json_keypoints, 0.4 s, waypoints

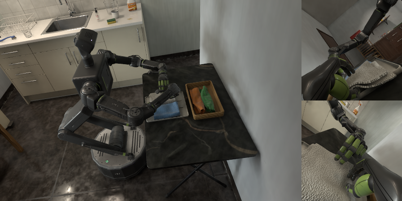R 529 -30 34, 0 21 -98, 0 98 21, 12, tips 15 34 125, 24 60 125, 7 61 125, -10 40 66, -22 39 59. L 463 5 49, -1 -72 -69, 0 69 -72, 40, tips 15 -19 124, 24 -74 125, 6 -75 125, -10 -40 66, -21 -39 59. Base. Camera 525 -1177 1029, -10 74 -66, 99 0 -15
{"right": {"points": [528.5, -55.6, 151.4, 528.8, -45.6, 30.7, 528.9, -14.3, 37.6], "thumb": [15.0, 33.5, 124.8], "index": [23.6, 60.3, 125.2], "middle": [6.7, 60.8, 125.4], "ring": [-10.0, 40.1, 66.0], "little": [-21.6, 39.3, 59.1]}, "left": {"points": [464.2, 92.3, 131.8, 463.3, 26.1, 27.3, 463.2, -15.2, 70.6], "thumb": [15.2, -19.5, 124.3], "index": [23.8, -74.3, 125.3], "middle": [6.3, -74.5, 125.3], "ring": [-9.8, -40.5, 65.6], "little": [-21.5, -38.9, 59.2]}, "base": [0.0, 0.0, 0.000]}

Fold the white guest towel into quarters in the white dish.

{"right": {"points": [528.7, -55.6, 150.0, 529.0, -46.9, 29.1, 529.1, -13.2, 36.4], "thumb": [15.0, 31.5, 124.8], "index": [23.8, 59.9, 125.3], "middle": [5.7, 60.8, 124.4], "ring": [-10.1, 40.2, 66.0], "little": [-21.2, 39.5, 59.1]}, "left": {"points": [456.9, 79.4, 133.0, 455.9, 13.1, 28.6, 455.9, -28.2, 72.0], "thumb": [15.4, -19.6, 124.3], "index": [23.7, -74.6, 125.3], "middle": [6.3, -74.6, 125.3], "ring": [-9.8, -40.5, 65.8], "little": [-21.1, -39.0, 59.0]}, "base": [0.0, -0.2, 0.000]}
